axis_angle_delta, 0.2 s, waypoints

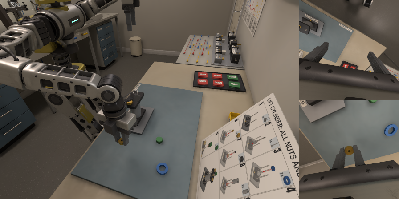R 415 -504 96, -1 0 -100, 92 -38 -1, 23. L 403 -26 359, 0 0 -100, 0 100 0, 110. Base. Camera 553 -843 526, -8 80 -60, 100 7 -5

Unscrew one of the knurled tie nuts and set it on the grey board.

right position: -0.3 -2.9 -6.0; rotation: 0.01 -0.03 -1.00 19.0; gripper: 0.0
left position: 0.0 0.1 0.0
base: -0.1 0.0 0.0
